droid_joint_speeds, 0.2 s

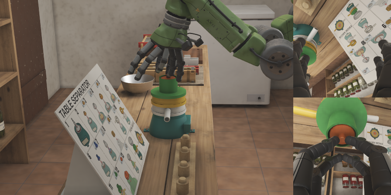R joints -19 -12 65 75 124 139 44, 530 -53 212, 34 7 -94, -19 98 0, 8, tips 18 -11 146, 18 13 146, -18 7 143, -18 -6 143. L joints -10 -11 71 73 119 149 -11, 541 119 249, 34 -6 -94, 73 65 22, 126, tips 18 74 147, 18 -74 146, -18 -74 146, -18 74 146. Torso joints 736. Base. Camera 444 1362 594, 10 -94 -32, -100 -9 -3

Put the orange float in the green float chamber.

[-0.01, 0.01, -0.08, 0.03, 0.05, -0.08, 0.07, 1.00, 0.000, -0.009, 0.003, 0.000, 0.015, 0.011, 0.000, 0.004, 0.005, 0.000, -0.004, 0.005, 0.00, 0.00, 0.00, 0.00, 0.00, 0.00, 0.00, 0.00, 0.000, 0.000, 0.000, 0.000, 0.000, 0.000, 0.000, 0.000, 0.000, 0.000, 0.000, 0.000, 0.000, 0.000, 0.000, 0.00]
